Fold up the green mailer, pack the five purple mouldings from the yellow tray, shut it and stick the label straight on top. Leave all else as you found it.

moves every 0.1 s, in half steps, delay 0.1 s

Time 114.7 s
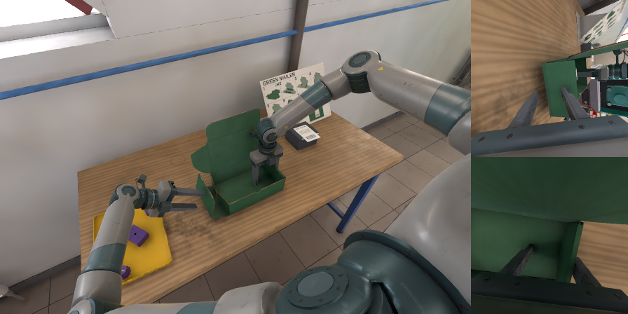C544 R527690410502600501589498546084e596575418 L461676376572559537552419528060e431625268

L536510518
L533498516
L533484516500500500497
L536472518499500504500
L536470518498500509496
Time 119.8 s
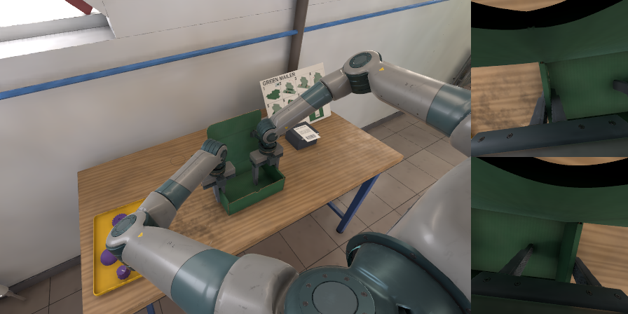C544 R527690410501600501589498546084e595575418 L478690385500600501589500546009e441618309

hold
R506510499501500496500 L502514500
R502500500500500498500 L502500500500500500510e496494501
R502496500 L500494500500500500504
R502492500502500498500 L502492502500500500520
R502490498 L504490499
R504488497 L504486497
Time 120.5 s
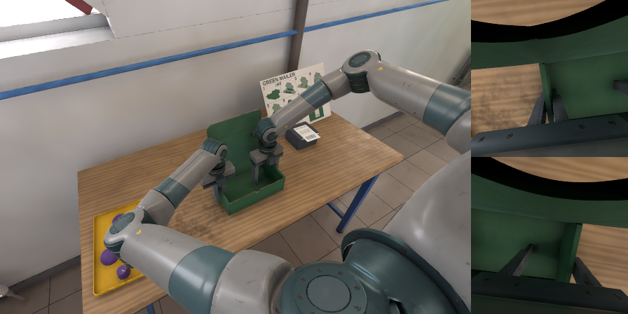C544 R527689411501600501589499546085e597575418 L478690386500600500589500546029e440617309

R508484497 L503474495
R511482502e504484501 L502458498
R511474504 L502418500
R511460506 L498382498
R509436502 L475364486500496502500
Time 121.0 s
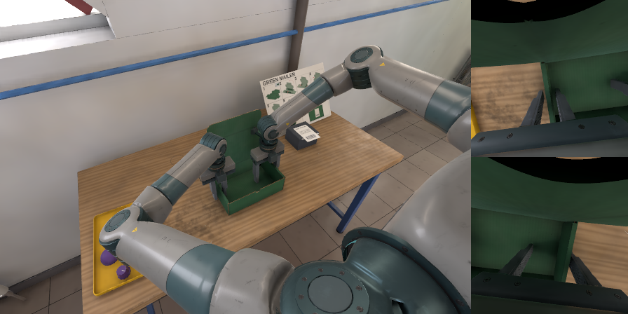C544 R527686411502600502589498546085e597572418 L478681385500600501589500546030e439614309

R508414501 L448372469502494502500
R508398501 L411408447502488502500
R515396503 L382444432503484504540
R533406514 L364474421503482504540
R553424525500500500460e564450506 L357486419505482503540e446472382
